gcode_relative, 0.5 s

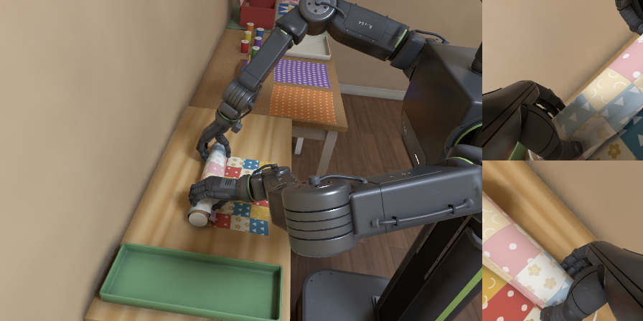R 580 -113 30, -24 -2 -97, 97 6 -24, 54, tips 13 6 105, 18 73 106, 3 73 105, -11 73 102, -22 74 92. L 573 74 32, 48 0 -88, -88 6 -48, 43, tips 13 -12 104, 17 -68 105, 3 -68 105, -11 -67 102, -23 -63 91. Base. Camera 444 664 661, 6 -77 -63, -99 -14 7

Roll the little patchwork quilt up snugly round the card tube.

T1 G91 G1 X0.2 Y-0.1 Z-0.2 A0.5 B7.9 C0.4 S30.2
T1 M100 (thumb) 1.1 12.5 -1.7
T1 M100 (index) -0.1 -8.0 -0.8
T1 M100 (middle) 0.8 -5.1 -0.5
T1 M100 (ring) 0.0 -6.6 0.1
T1 M100 (little) 0.0 -6.5 0.3
T2 G91 G1 X0.2 Y-0.3 Z-0.1 A0.0 B0.0 C0.0 S48.2
T2 M100 (thumb) -1.4 17.5 1.7
T2 M100 (index) 0.7 -10.5 0.7
T2 M100 (middle) -0.2 -6.9 0.9
T2 M100 (ring) -0.1 -6.3 0.2
T2 M100 (little) 0.2 -8.3 0.4
